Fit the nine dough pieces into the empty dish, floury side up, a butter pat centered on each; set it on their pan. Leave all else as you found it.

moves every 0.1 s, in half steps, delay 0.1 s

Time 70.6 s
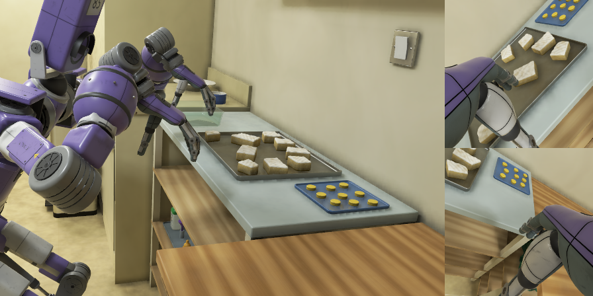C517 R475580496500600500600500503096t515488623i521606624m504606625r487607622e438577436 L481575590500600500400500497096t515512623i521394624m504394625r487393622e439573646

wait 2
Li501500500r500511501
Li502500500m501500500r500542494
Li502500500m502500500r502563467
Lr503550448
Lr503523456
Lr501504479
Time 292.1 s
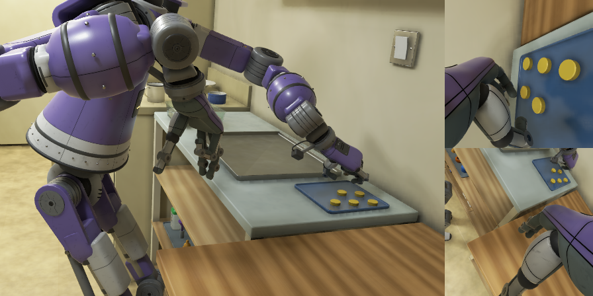C517 R489567434483596480563526573096t515488623i523606624m506606625r490540566e414532416 L586603528521582554407500537021t516478606i517428608m506456574r490460566e531539580

hold
hold
L500520500
L499538502
L499540502
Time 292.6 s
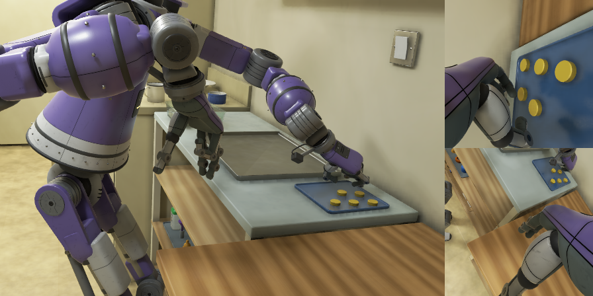C517 R489567434483597480563526573096t515488623i523606624m506606625r490540566e414532416 L587606528522582553407500538021t516478606i517428608m506456574r490460566e530541579

L500530500
L500516500
hold
hold
Lt501498501i500502501
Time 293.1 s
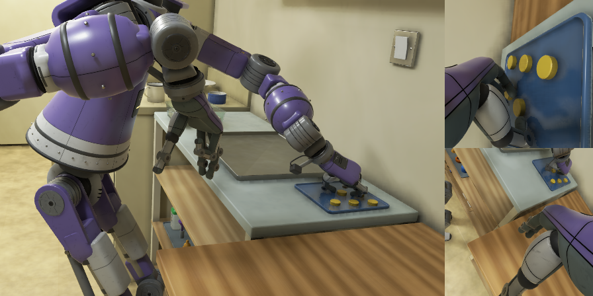C517 R489567434483597480563526573096t515488623i523606624m506606625r490540566e414532416 L587611529522582553407501538020t516478606i517429607m506456574r490460566e529543579

Lt501496501i500504501
hold
Lt501496500i501505500
Li501505500
Li501505500
Lt501498500i501505500
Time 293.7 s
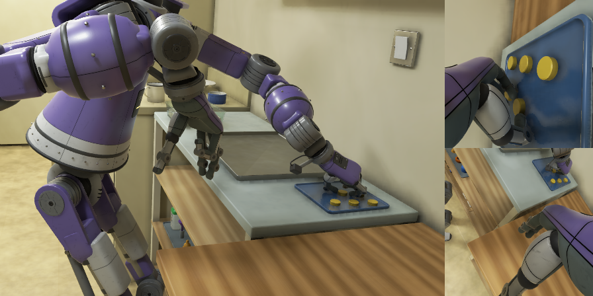C517 R489567434483597480563526573096t515488623i523606624m506606625r490540566e414532416 L587610528523582553407501538014t516473606i517433607m506456574r490460566e529543579

Lt501498500
L499504502t501497500i500504501
L499502502t501501500i500500501
L499500502t500499499i500502499m500500499r500500499
L498496503t500498499i500503499m500500497r500500497
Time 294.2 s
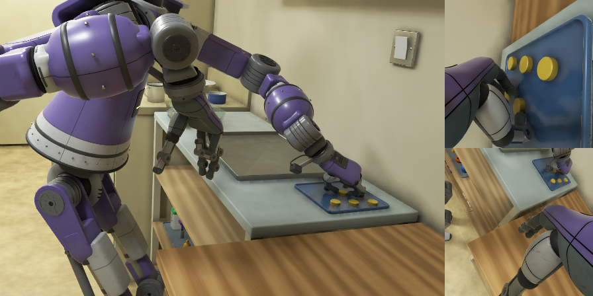C517 R489567434483597480563526573096t515488623i523606624m506606625r490540566e414532416 L587610528522582553408500538011t517472606i518436607m506456574r490460566e529543579

L499490502
L500482500m500500497r500500497
L500474500m500500497r500500497
L500470500m500500497r500499498e508478507
L500480500
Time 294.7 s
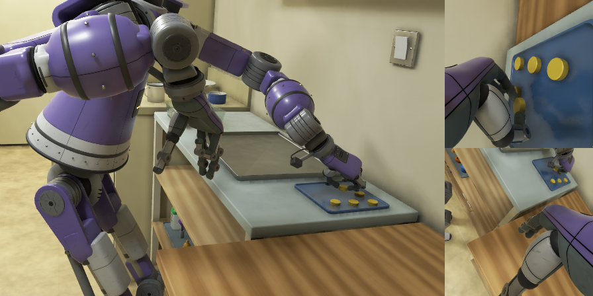C517 R489567434483597480563526573096t515488623i523606624m506606625r490540566e414532416 L587606529522582553407500538009t517471606i518436608m506456569r490460561e530541580

hold
hold
hold
Le493514503
Le484538507
Le477556507
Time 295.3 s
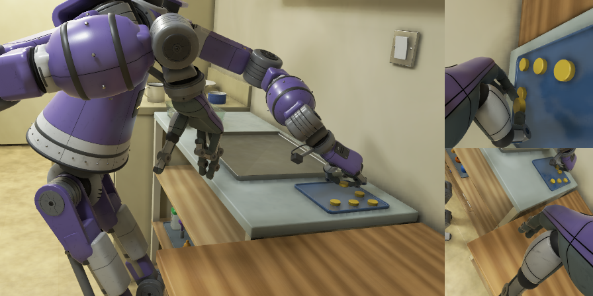C517 R489567434483597480563526573096t515488623i523606624m506606625r490540566e414532417 L587604528522582553407500538009t517471606i518436608m506456568r490459561e529543581

L500502500500500500500e474560505
Le471560501
L500500500e468556495
Le464556490
Le463552485
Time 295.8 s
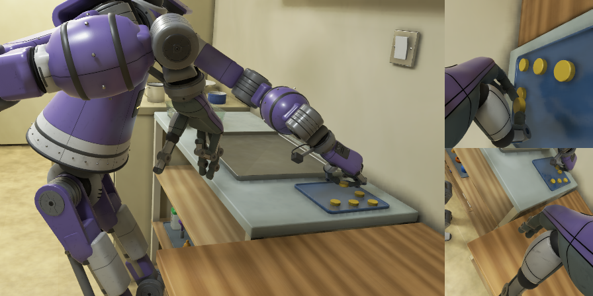C517 R489567434483597480563526573096t515488623i523606624m506606625r490540566e414532416 L587604528521582553407500538009t517471606i518436608m506456568r490459561e523555581

Le461552479
Li501504498r500500499e461548476
L500502500t500497499i501505498m500500499r500499498e457546470
L500494500m500499498e462534470
L499470502r500499498e483514482
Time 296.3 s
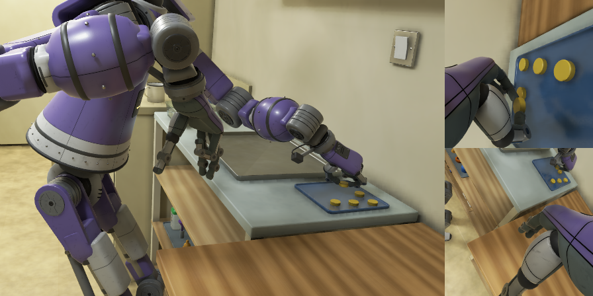C517 R489567434483597480563526573096t515488623i523606624m506606625r490540566e414532417 L587604529521582553407500538009t517471606i518437607m506456567r490458559e511570573

L499442506501496498500m500499498
L491428527500486500500t500498499m500500499
L479430550500472500500i501504498
L467460574502460501500m500501501r500501501
L463486589502452501500
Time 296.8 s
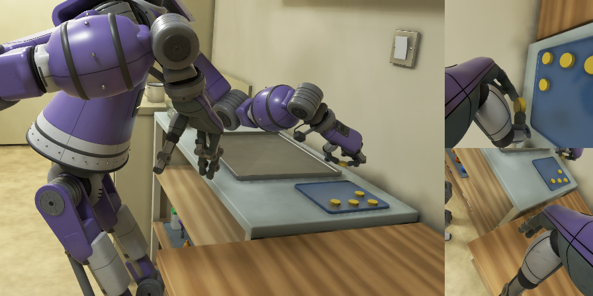C517 R489567434483597480563526573096t515488623i523606624m506606625r490540566e414532417 L583589536514582555403500524010t517471607i518436608m506455565r490458558e511570575

L460500597502448501500
L459502595502448501500i500505498
L458500596500446500500t499497499m500499499r500499499e467528504
L458500594500446500500i501505498e445542467
L452502595502446501500e438542448
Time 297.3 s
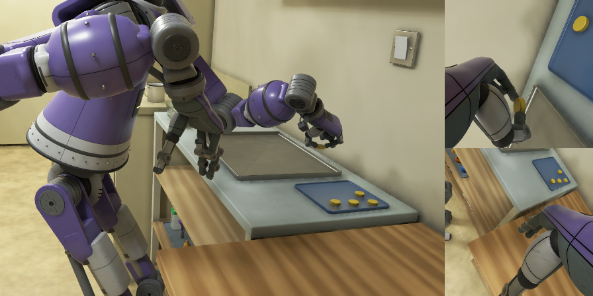C517 R489567434483597480563526573096t515488623i523606624m506606625r490540566e414532417 L572588562488583555403500477009t517471607i518437608m506456566r490458558e503577577

L451504597503448502500m500500499e449532453
L448504597503448502500e460522462
L447502596503448502500e469514470
L446500594504448500500e478506478
L444502593504448500500e486504485
